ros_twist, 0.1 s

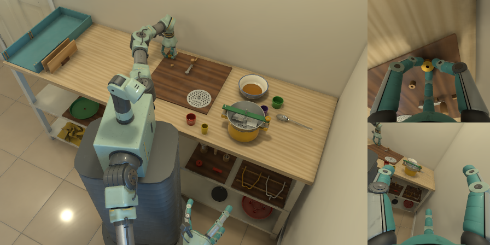R 380 -342 397, 37 92 -10, 93 -37 -3, 142, tips 0 -82 147, 71 41 147, -71 41 147. L 59 825 28, 0 0 -100, 19 98 0, 20, tips 0 16 146, 18 -10 146, -15 -8 146. Base. Camera 358 -790 1421, -9 62 -78, 99 12 -2

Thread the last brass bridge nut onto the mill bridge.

right_twist: {linear: {x: 0.000, y: 0.000, z: 0.000}, angular: {x: 0.00, y: 0.00, z: 0.00}}
right_gripper: {position: 0.142}
right_thumb: {thumb_x: 0.000, thumb_y: 0.000, thumb_z: 0.000}
right_index: {index_x: 0.000, index_y: 0.000, index_z: 0.000}
right_middle: {middle_x: 0.000, middle_y: 0.000, middle_z: 0.000}
left_twist: {linear: {x: 0.045, y: -0.069, z: 0.130}, angular: {x: 0.00, y: 0.00, z: 0.18}}
left_gripper: {position: 0.005}
left_thumb: {thumb_x: 0.000, thumb_y: 0.000, thumb_z: 0.000}
left_index: {index_x: 0.000, index_y: 0.000, index_z: 0.000}
left_middle: {middle_x: 0.000, middle_y: 0.000, middle_z: 0.000}
cmd_vel: {linear: {x: 0.000, y: 0.000}, angular: {z: 0.00}}
